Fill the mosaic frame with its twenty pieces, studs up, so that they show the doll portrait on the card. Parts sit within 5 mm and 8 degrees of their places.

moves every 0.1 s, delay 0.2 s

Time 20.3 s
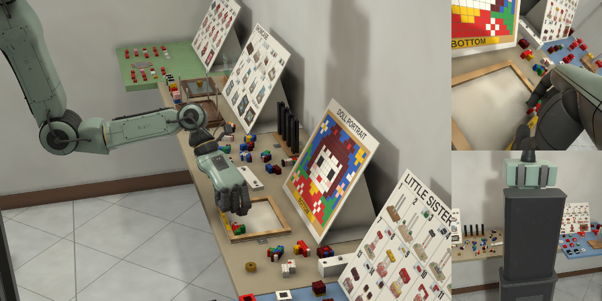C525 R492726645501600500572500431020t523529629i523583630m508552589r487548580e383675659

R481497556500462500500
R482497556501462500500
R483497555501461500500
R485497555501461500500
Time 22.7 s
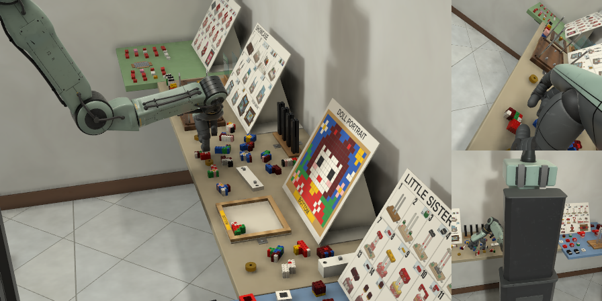C525 R474726737499600502483498599020t523529629i523583630m508552589r487548580e405668674

R499511500
R500508500
R500505500
hold
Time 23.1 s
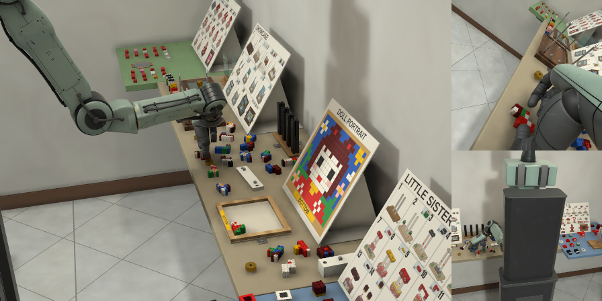C525 R473731737499600502483498599020t523529629i523583630m508552589r487548580e405668674

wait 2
Rt499504499i500497500
Rt499505499i500495500
Rt500505500
Ri500495500
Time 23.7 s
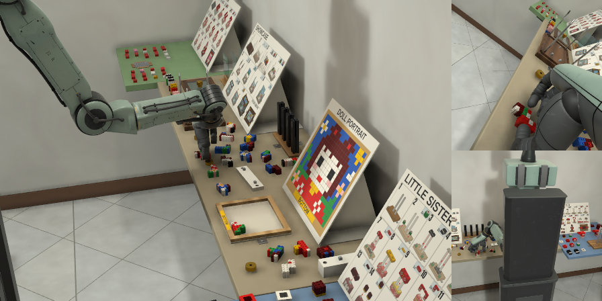C525 R473732737499600502483498599017t522531629i523582630m508552589r487548580e405668674

Ri500495500
Rt500498499i500499499
Rt500501498i500498498m500500497r500500498
Rt501505498i501496498m500500496r500500496
R500496500m500500496
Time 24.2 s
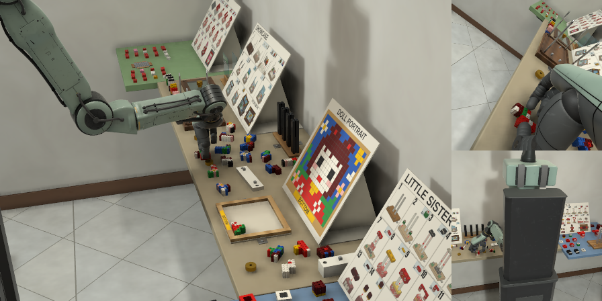C525 R473732737500600502483498599014t522532629i523577630m508552589r487548579e405668674

R500489500t500506498i501494498m500500496r500500496
R500486496500504500500i501493498m500500496r500500497
R501488490500511500500m500500496r500500497
R502491482500520500500m500500496r500501497
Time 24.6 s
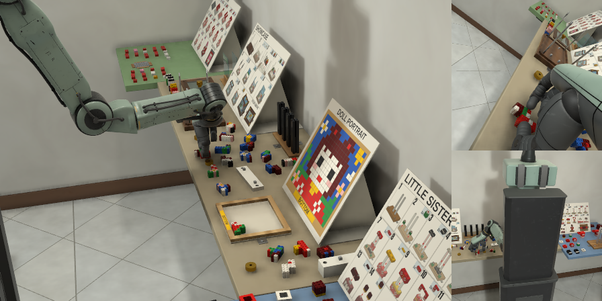C525 R473729737500600502484498599013t523533629i523578631m508552584r487548574e403669673

R503494473500528500500
R503495465500532500500m500500497r500501497
R505495459500535500500
R507495456500537500500m500501498r500501497
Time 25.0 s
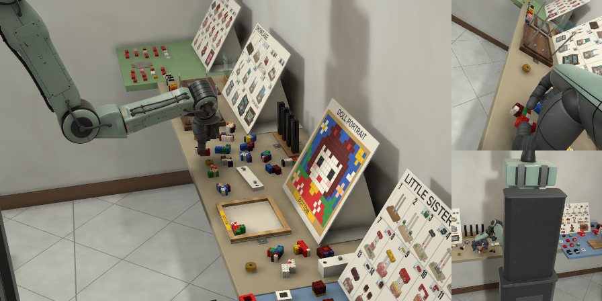C525 R474725727500600502519498598013t523533629i523578631m508552579r487549571e390674666

R508496455500538500500
R509497453499538500500
R510498452499538500500m500501499r500501499
R511498451499538500500
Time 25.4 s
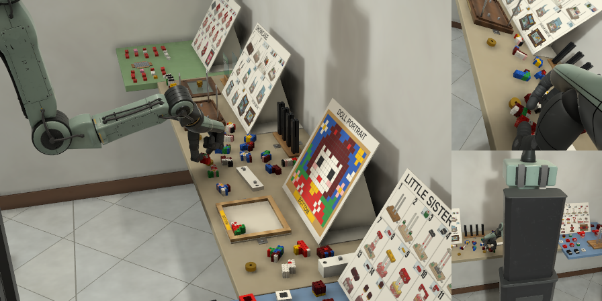C525 R477723707501600503569497573013t523533629i523578631m508553577r487550568e375676660

R512498451499537500500
R513498450499537500500
R514498450499538500500
R514499450498538500500
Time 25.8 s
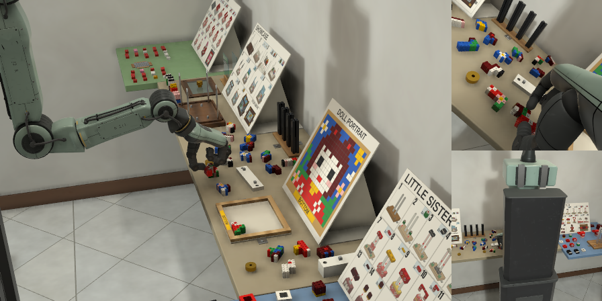C525 R481722686501600503597498523014t523533629i523578631m508554576r486551567e368676658

R515499450498538500500
R516500449499538500500
R518500450499538500500
R518500452498537500500
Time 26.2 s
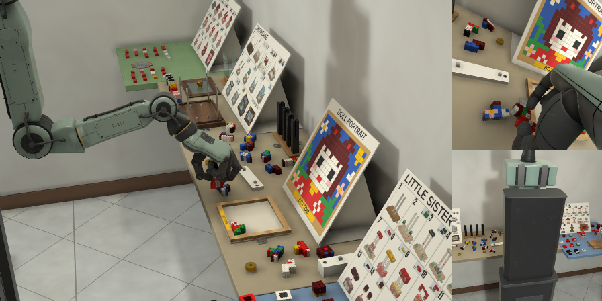C525 R488721660502600503591499459014t523533629i523578631m508554576r486551567e372676659

R517500455498535500500
R515501460498533500500
R514501465498530501500
R512501471499526501500
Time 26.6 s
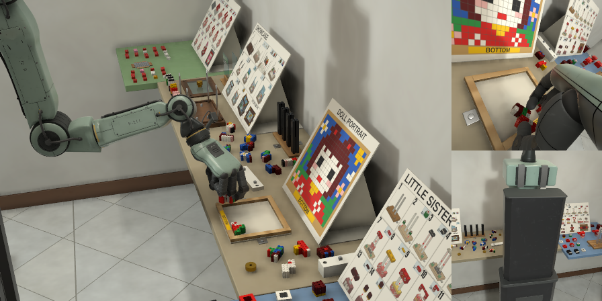C525 R495721640504600501557499418014t523533629i523578631m508554576r486551567e386675659

R509502478499523500500
R506504486499518500500
R504507492499511501500
R502507497
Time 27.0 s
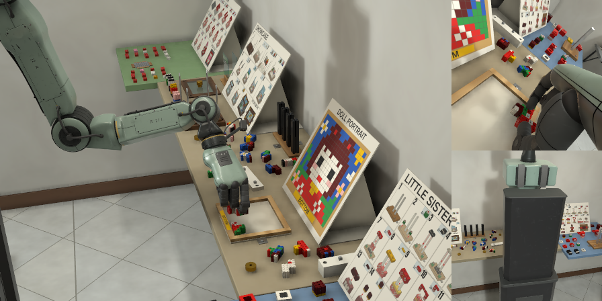C525 R498722631503600499528498404014t523533629i523578631m508554576r486551567e399672659

R500503499499501500500
R500500500
hold
hold
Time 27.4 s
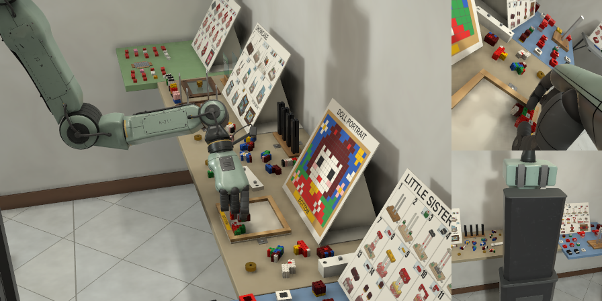C525 R499724629503600498521498402014t523533629i523578631m508554576r486551567e401671659

R500501501499501499500
R499502501498501497500
R499503501
R499503500
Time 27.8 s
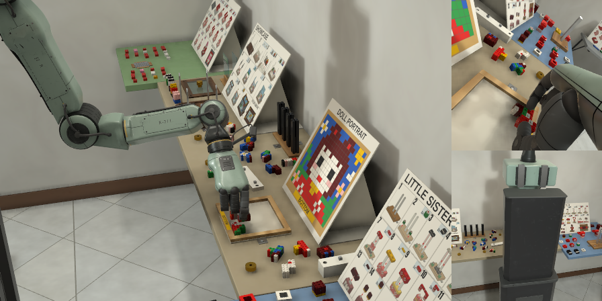C525 R499725629505600497521496402014t523533629i523578631m508554576r486551567e400671659

R500505500
R500507500
R500507500
R500507500
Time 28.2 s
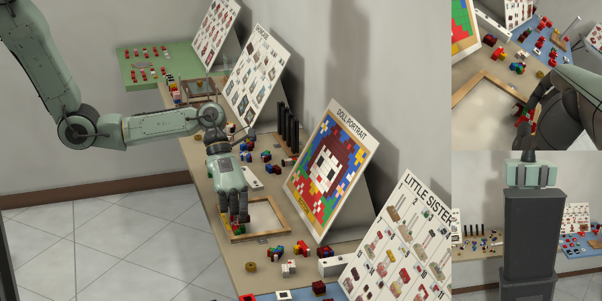C525 R499727629505600496521495402014t523533629i523578631m508554576r486551567e399671659

R499506499
R499503499
R499501499
hold
